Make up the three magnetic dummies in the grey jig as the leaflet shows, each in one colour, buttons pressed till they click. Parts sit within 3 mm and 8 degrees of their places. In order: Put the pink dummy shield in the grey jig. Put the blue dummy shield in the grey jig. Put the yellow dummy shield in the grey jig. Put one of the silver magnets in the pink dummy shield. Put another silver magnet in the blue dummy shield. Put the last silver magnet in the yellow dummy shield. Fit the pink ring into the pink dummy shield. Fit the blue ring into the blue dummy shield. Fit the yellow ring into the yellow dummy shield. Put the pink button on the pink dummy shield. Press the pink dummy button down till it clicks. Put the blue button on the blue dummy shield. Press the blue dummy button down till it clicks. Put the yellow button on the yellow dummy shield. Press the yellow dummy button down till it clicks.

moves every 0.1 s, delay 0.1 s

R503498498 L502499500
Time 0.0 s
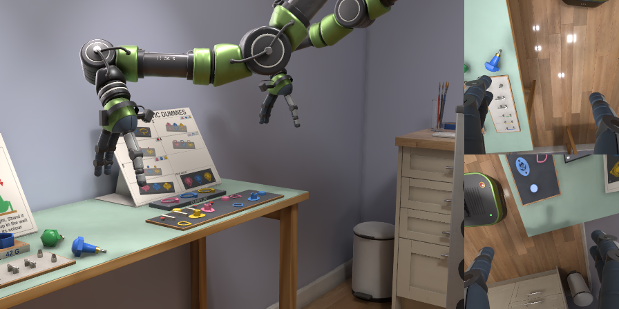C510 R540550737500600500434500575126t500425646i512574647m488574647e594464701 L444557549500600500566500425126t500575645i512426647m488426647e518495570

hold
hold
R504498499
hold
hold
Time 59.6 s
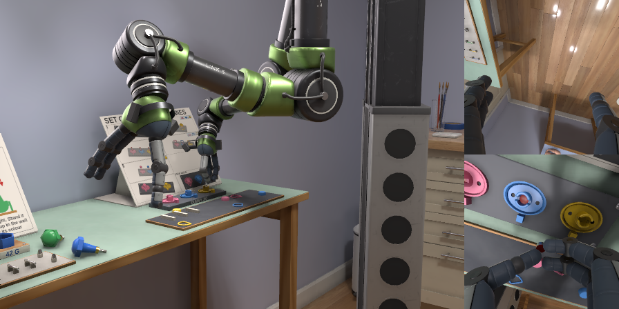C510 R483595710504599488532510594001t500491629i512511632m488507630e535513668 L456550493467593487579519441126t500575645i512426647m488426647e539516540

R497505531500522501500
R497509521501513500500
R498508511
hold
hold
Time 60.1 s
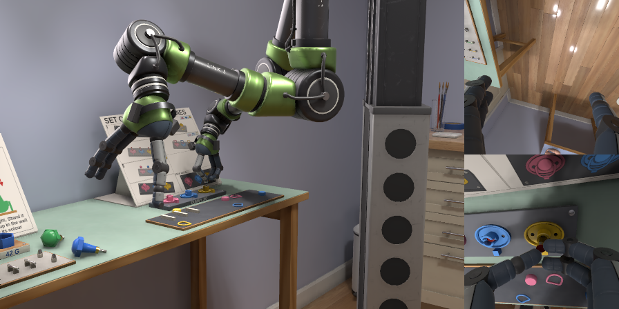C510 R481597723500599487562510578001t500491629i512511632m488507630e533510676 L456550492467593487579519441126t500575645i512426647m488426647e539516540

hold
hold
hold
R501499499
hold
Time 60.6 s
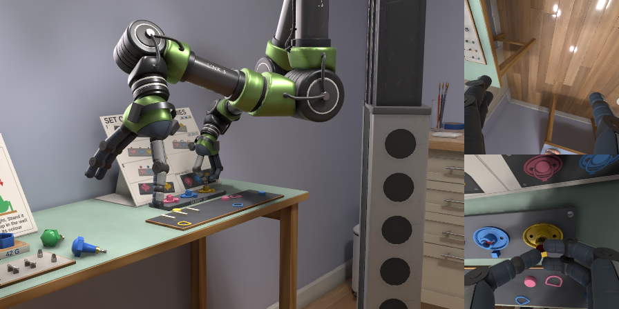C510 R481598723500599488562510578001t500491629i512511632m488507630e533510676 L456550492467593487579519441126t500575645i512426647m488426647e539516540

hold
hold
R501503499t500501499i500496497
R501506499
R500507499
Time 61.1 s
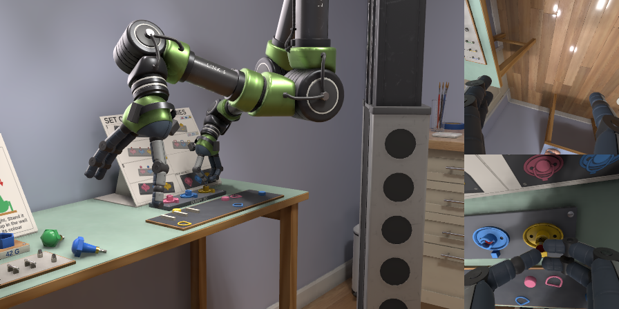C510 R481598723500599488561510578001t500491630i512510631m488507630e533510676 L456550492467593487579519441126t500575645i512426647m488426647e539516540

R500506499
R500504500
hold
hold
hold
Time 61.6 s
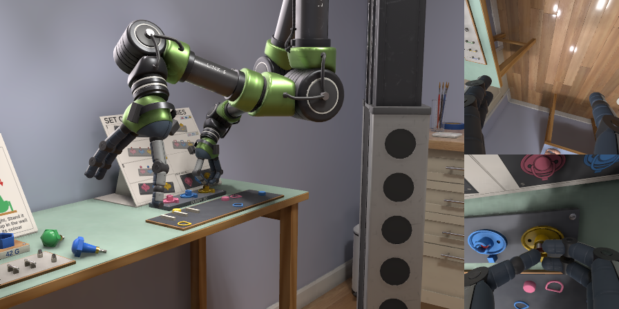C510 R481600723500599487562510578001t500491629i512510630m488507630e532510677 L456550492467593487579519441126t500575645i512426647m488426647e539516540

R501499499
hold
hold
hold
hold
Rt500503499i500497500
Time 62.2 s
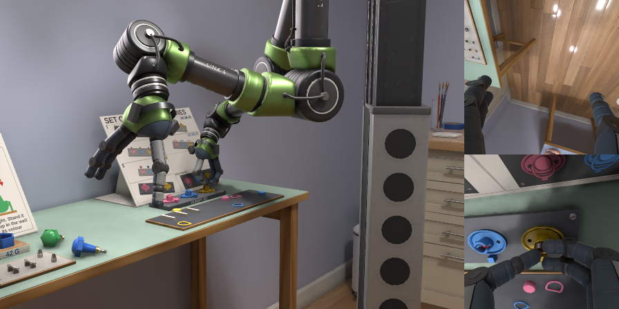C510 R481600723500599488561510578001t500491629i512509630m488507630e532510677 L456550492467593487579519441126t500575645i512426647m488426647e539516540

hold
hold
Rt500502499
Rt500501500i500498499
Rt500499500i500500499
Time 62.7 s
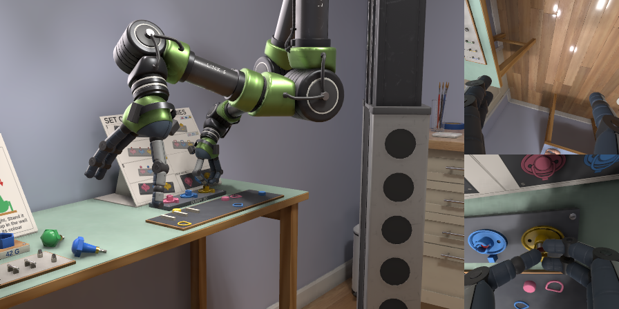C510 R481600723500599488561510578000t500491629i512510632m488507630e532510677 L456550492467593487579519441126t500575645i512426647m488426647e539516540

Rt500498500i500502500m500502500
Rt500496500i500503500m500504500
Rt500495500i500505500m500505500
Rt500490500i500510500m500511501
Rt500485500i500514500m500516501
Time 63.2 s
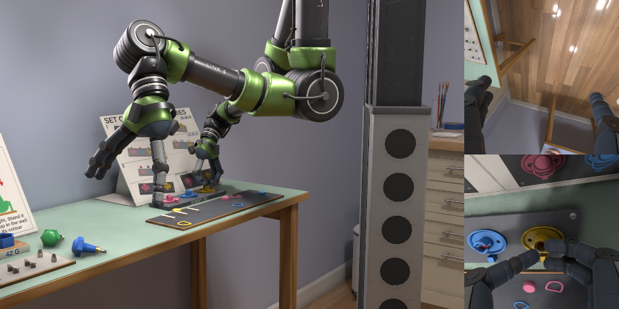C510 R481600723500599488561510578006t500488630i512513631m488510630e532510677 L456550492467593487579519441126t500575645i512426647m488426647e539516540

hold
Ri500507499
hold
hold
hold
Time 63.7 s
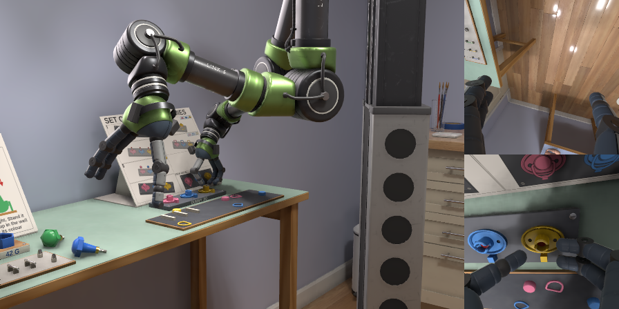C510 R481600723500599488561510578035t500473630i512526630m488525631e532510677 L456550492467593487579519441126t500575645i512426647m488426647e539516540

R501496499
R502490499501500501500
R510485494502501501500
R522484487504502500500
R536487479505505500500
R546493473505508500500
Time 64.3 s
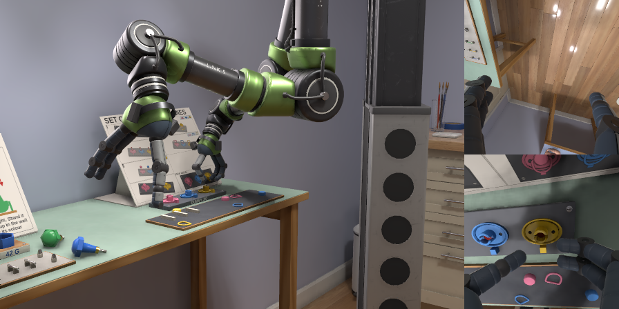C510 R484596721500599490562508578036t500473630i512526630m488526631e536512671 L456550492467593486579519441126t500575645i512426647m488426647e539516540

R548501471505510500500
R544511474505510499500
R531517481505507499500
R517521490504504499500
R507517496
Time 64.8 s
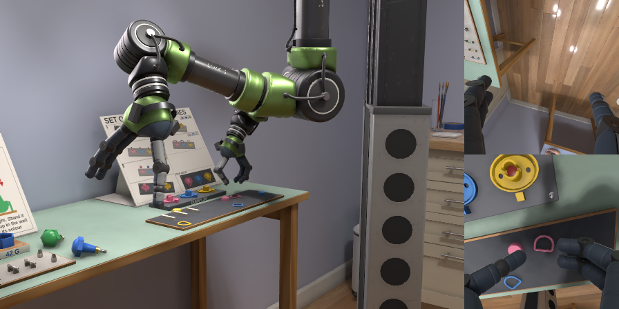C510 R502598711499600498572502570036t500473630i512526630m488526631e549516649 L456550492467593487579520441126t500575645i512426647m488426647e539516540

hold
hold
hold
hold
R501505500
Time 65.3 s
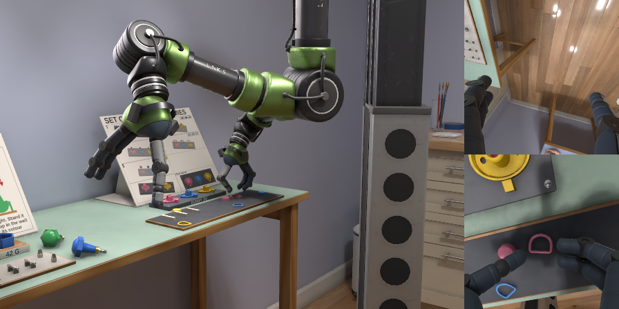C510 R504602710500600500573500569036t500473630i512526630m488526631e550516648 L456550492467593487579519441126t500575645i512426647m488426647e538516540

R501511500
R500514500
R500513500
hold
R501503500
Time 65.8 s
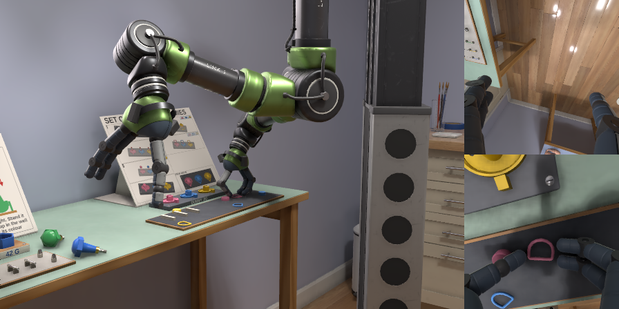C510 R504607710500600500573500569036t500473629i512526630m488526631e549516650 L456550492467593487579519441126t500575645i512426647m488426647e538516540

hold
hold
hold
Rt500505500i500495500m500495500
hold
Rm500495500
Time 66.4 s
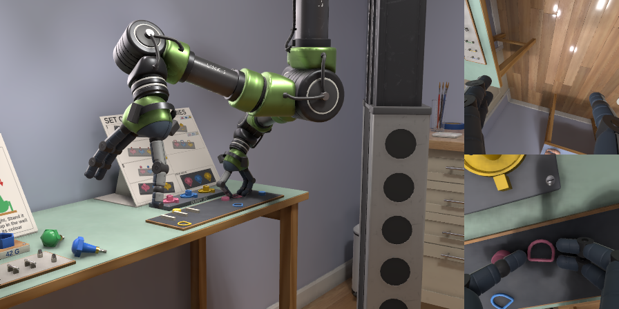C510 R504607710499600500573501569032t500474629i512524630m488524631e549516650 L456550492467593487579519441126t500575645i512426647m488426647e539516540

Rt500504500i500495500m500495500
Rt500504500i500495500m500495500
Rt500504500m500498500
Rt500499500i500495500m500500499
Rt500501500i500499500m500498499
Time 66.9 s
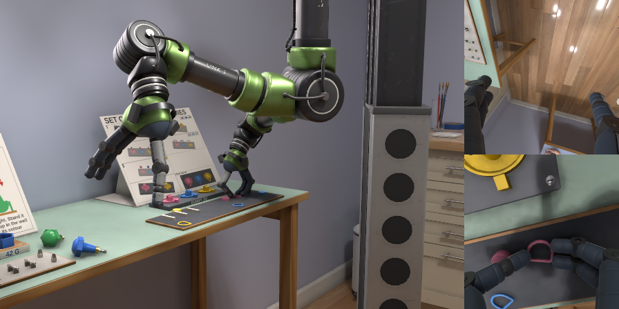C510 R504607710500600500573500569023t500479629i512519631m488520631e549516650 L456550492467593487579519441126t500575645i512426647m488426647e539516540

Rt500503499i500498499m500496499
Rt500506498i500497498m500495498
Ri500496498m500494498
hold
hold
R501494500
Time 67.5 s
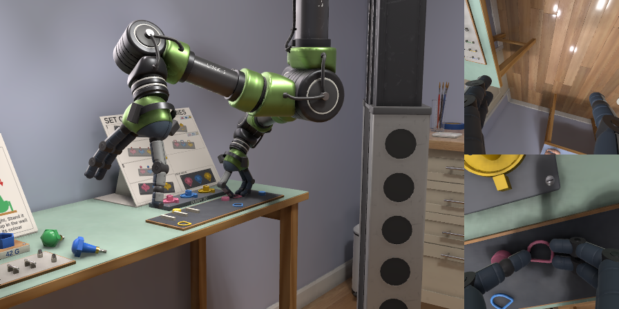C510 R504607710500600500573500569023t500479629i512518631m488519631e549516650 L456550492467593487579519441126t500575645i512426647m488426647e538516540

R501487500
R500477499500493500500
R497472498500484500500
R491473495500471500500
R484477492500461500500
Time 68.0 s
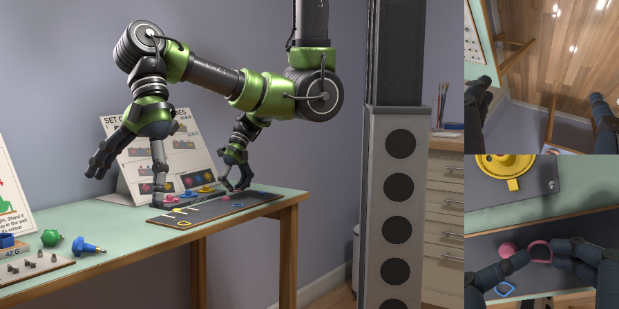C510 R503601710500600500567500574022t500479629i512518631m488519631e550516649 L456550492467593487579519441126t500575645i512426647m488426647e538516540

R478485490500455500500
R476492489500452500500
R476498488501451500500
R477499489502450501500
R478499489505450503500
